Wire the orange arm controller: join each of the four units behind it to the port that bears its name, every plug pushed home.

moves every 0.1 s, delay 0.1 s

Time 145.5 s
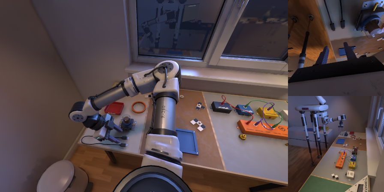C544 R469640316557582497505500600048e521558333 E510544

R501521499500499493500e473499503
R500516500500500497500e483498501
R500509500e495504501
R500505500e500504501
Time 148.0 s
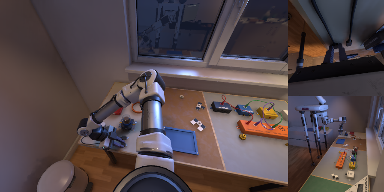C544 R470662316564577497504500600016e507569337 E510544

hold
hold
R500495500
R501490500
R503482500501500500500
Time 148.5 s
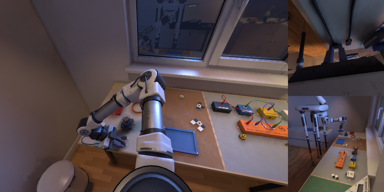C544 R470661316564577497504500600016e508568336 E510544

R507474500502501501500
R515468500503503503500e524471491
R524466501504505504500e535464486
R530465501506507504500e544465482
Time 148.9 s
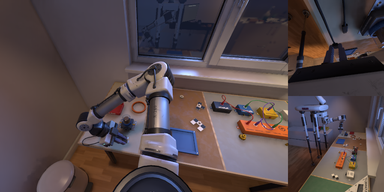C544 R475649316561579499507497600016e514559334 E510544

R533464501507508505500e554474477
R533463505507507506500e558482472
R530462508507507505500e555483469
R526461513507508505500e550491469
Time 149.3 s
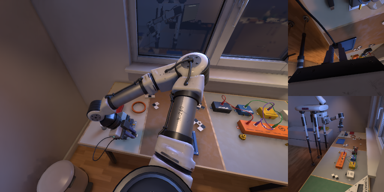C544 R489633318554584501518487598016e537547324 E510544

R523460517508507505500e545492467
R522458520508507505500e537487465
R521457520507507505500e531484464
R520458520507508506500e527486465
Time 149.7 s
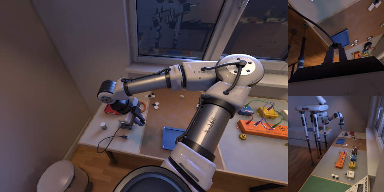C544 R499615325547588505530479593016e557542310 E510544

R520458521508507506500e523489466
R520460520507507505500
R518464518506506504500
R513473514505505503500
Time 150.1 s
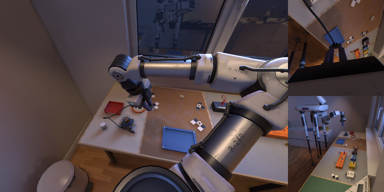C544 R508597334540591510542472586016e567537295 E510544

R508482509504503502500
R504491505502501501500
hold
hold
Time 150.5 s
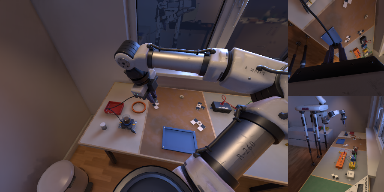C544 R511590337538592512546470583016e570537290 E510544

hold
hold
hold
B500499500
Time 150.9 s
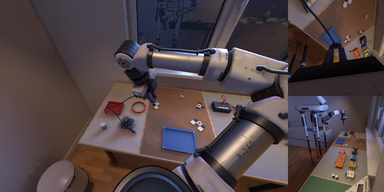C544 R511591337538592512546470583016e570537290 E510544

B499496500
R500500500 B498493500
B498489500
B498486500
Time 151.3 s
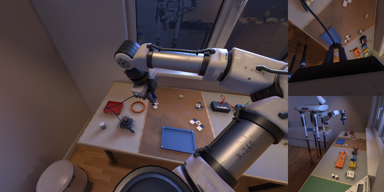C544 R511591337538592512546470583016e570537290 E510544

B497483500
B496481500
B495478500
B495476500
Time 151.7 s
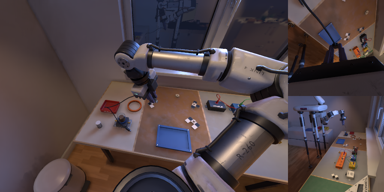C544 R511591337538592512546470583016e569537291 E510544

B495473500
B494470499
B493468499
B493466500
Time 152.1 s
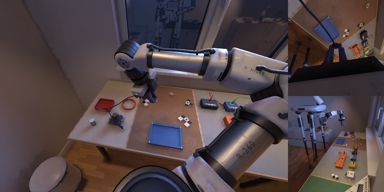C544 R511591337538592512546470584016e569537291 E510544

B493464500
B493462500
B492461500
B492459500
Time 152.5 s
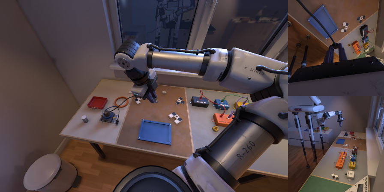C544 R511591337538592512546470583016e568537291 E510544

B491458499
B491457499
B491456500
B491455500
